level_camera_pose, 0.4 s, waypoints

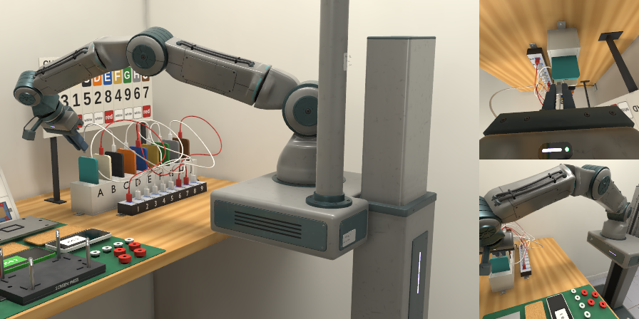R -433 305 1697, 39 74 55, -82 0 57, 11. Base. Camera 503, 0 20 98, 100 0 0
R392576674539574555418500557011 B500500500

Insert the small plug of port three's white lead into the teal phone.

R392579682539574555418500557000
